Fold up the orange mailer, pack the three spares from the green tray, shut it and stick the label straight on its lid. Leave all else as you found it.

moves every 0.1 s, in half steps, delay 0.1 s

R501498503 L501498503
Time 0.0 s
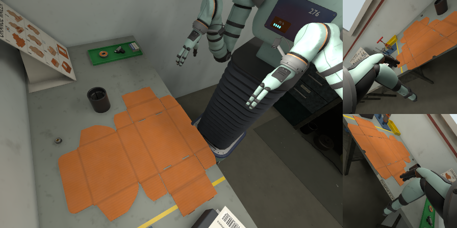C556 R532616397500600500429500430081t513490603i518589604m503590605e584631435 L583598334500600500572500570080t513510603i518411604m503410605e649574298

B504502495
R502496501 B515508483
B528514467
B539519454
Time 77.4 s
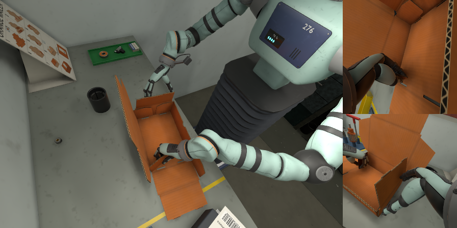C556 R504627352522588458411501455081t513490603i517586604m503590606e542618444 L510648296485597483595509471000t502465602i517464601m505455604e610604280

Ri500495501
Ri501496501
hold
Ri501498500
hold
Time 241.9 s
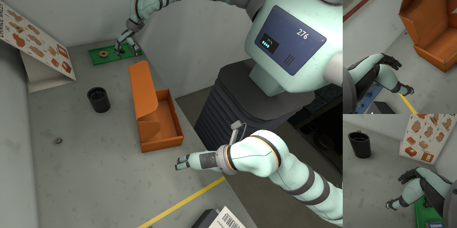C556 R461631418518594470402518497062t512502605i518576606m503576605e533577479 L529618284498598517599499515061t513498605i518424605m504424605e619594252

R455472653550558517500e512516503
R475472614537544515500e508512502
R490482564522526510500e503508499
R499490522e499504497
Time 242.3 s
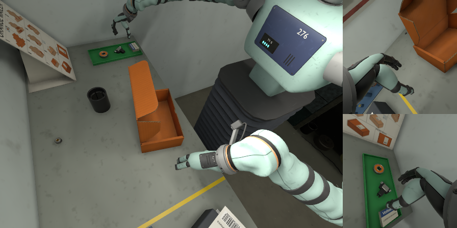C556 R452627449501600497408502538062t512502605i518576606m503576605e537580481 L529618284498599517599499515061t513498605i518424605m504424605e619594252

hold
hold
hold
R494524493i500501500m500501500
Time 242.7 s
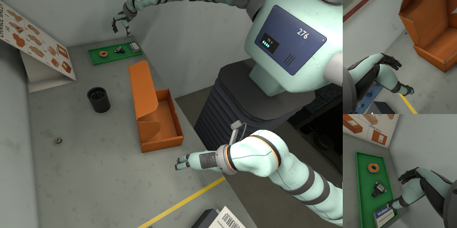C556 R451626450500600500408500540062t512502605i518576606m503576605e537581481 L529618284498599517599499515061t513498605i518424605m504424605e619594252

R486552487502500501500
R484562486
R487560485
R492554489
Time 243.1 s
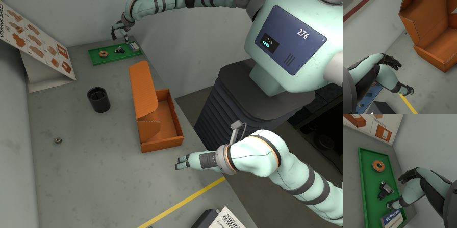C556 R448638448500600500408500540062t512502605i518577606m503577605e535587477 L529618284498599517599499515061t513498605i518424605m504424605e619594252

R496544494
R501538498
R502532501
R503518499
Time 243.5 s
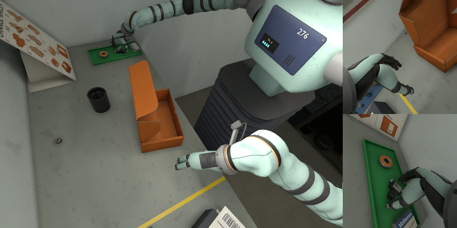C556 R447648447500600500408500540062t512502605i518577606m503577605e534593472 L529618284498599517599499515061t513498605i518424605m504424605e619594252

R503504499
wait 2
Rt500502500i500499500m500497500
Rt500505500i500496500m500495500
Rm500495500
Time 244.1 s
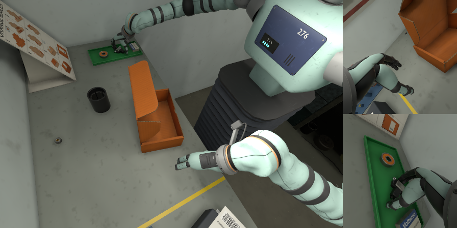C556 R447650447500600500408500540061t513503605i518576606m503576605e535594471 L529618284498599517599499515061t513498605i518424605m504424605e619594252

Rt500504500i500496500m500495500
Rt500504500i500496500m500495500
Rt500504500i500496500m500495500
Rt500504500i500496500m500495500
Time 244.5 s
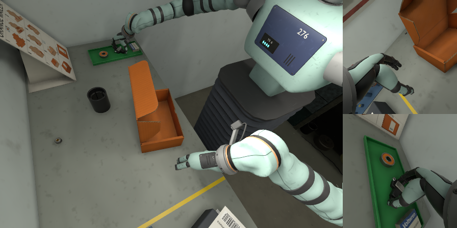C556 R447650447500600500408500540050t513508605i517571606m503569605e535594471 L529618284498599517599499515061t513498605i518424605m504424605e619594252

Rt500504500i500496500m500495500
Rt500504500i500496500m500495500
Rt500499500i500495500m501500500
Ri500495500m500501500
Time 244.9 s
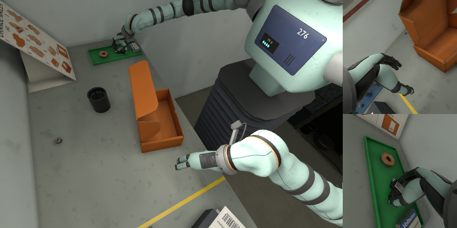C556 R447650447500600500408500540043t513510605i517567606m503566606e535594471 L529618284498599517599499515061t513498605i518424605m504424605e619594252

Rt501517497i500490498m500494498
Rt503535491i500481495m500488497
Rt505546482i499473491m500484495
R502494501
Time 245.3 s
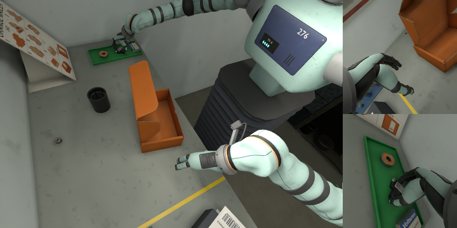C556 R447650447500600500408500540040t513512604i518564605m503565605e535594471 L529618284498599517599499515061t513498605i518424605m504424605e619594252

R502480501t505545481i499471490m501482495
R503464499i501470490
R503442499t504544481
R503428499
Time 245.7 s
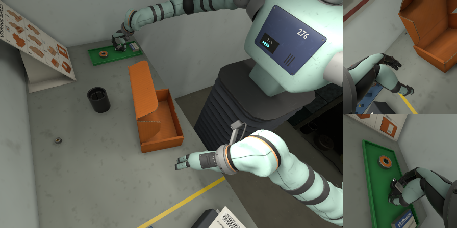C556 R447645447500600500408500540039t514512605i518564605m503564605e535592472 L529618284498599517599499515061t513498605i518424605m504424605e619594252

R503450499
R501480498
hold
hold
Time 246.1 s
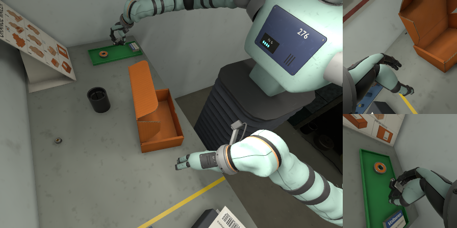C556 R447637447500600500408500540039t512512605i521564605m505565606e534589474 L529618284498599517599499515061t513498605i518424605m504424605e620594252

R527464466501492498500
R552432431500486500500
R566434416500482500500t508545481m499482494
R573450410499478497500e498484508
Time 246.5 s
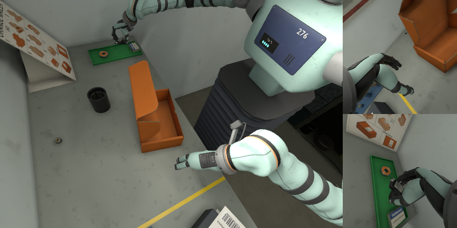C556 R454629437499600501406499533039t511512605i521563605m505565606e535586476 L529618284498599517599499515061t513498605i518424605m504424605e619594252

R579468407499476497500
R582482404499474497500
R585490403498474499500
R588494402498472499500
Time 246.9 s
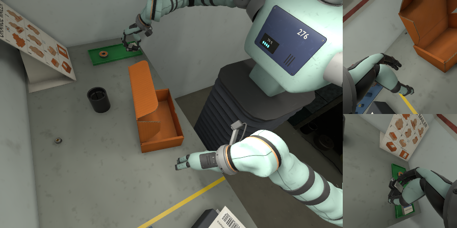C556 R471623417500600500401500516039t513512605i521564605m504564606e534585477 L529618284498599517599499515061t513498605i518424605m504424605e619594252

R590494401499472497500
R591492399501472498500
R589494400501472498500
R584494400499474497500
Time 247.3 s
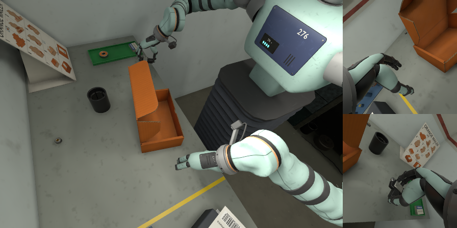C556 R488623398500600501400500497039t513512605i521564605m504564606e531591470 L529618284498599517599499515061t513498605i518424605m504424605e619594252

R576494399498476499500t507545480
R567496399498480499500
R551498400498486499500
R534502399498490499500
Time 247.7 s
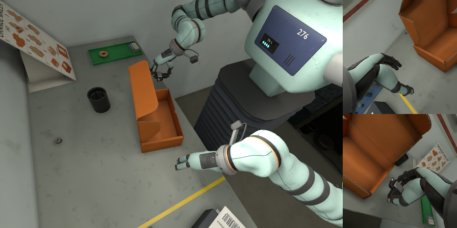C556 R506622373500600500402500479039t515512605i521564605m504564605e524599452 L529618284498599517599499515061t513498605i518424605m504424605e619594252

R521504397
R514504399500498500500
R510504399
R507504400
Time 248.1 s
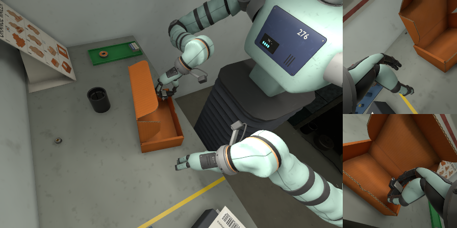C556 R510624350500600501403500475039t516512605i521564605m504564605e521604428 L529618284498599517599499515061t513498605i518424605m504424605e619594252

R504510407
R501516417
R496526432
R489538448
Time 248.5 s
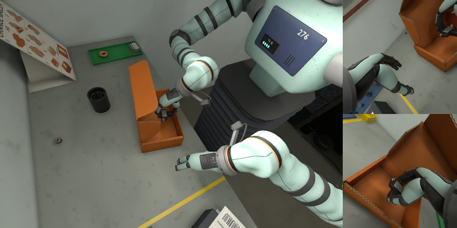C556 R510628329500600502403501476039t516512605i521564605m504564605e522603408 L530618283498598517599499515061t513498605i518424605m504424605e619594252

R482548467
R482552483
R486552493
R490550498
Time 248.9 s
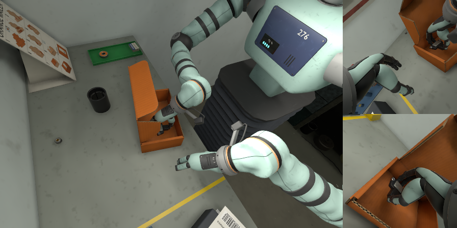C556 R507639322500600501403501476039t516512605i521564605m504564605e523602402 L530618283498598517599499515061t513498605i518424605m504424605e619594252

R493546501
R496540503
R500522504e499500502
hold
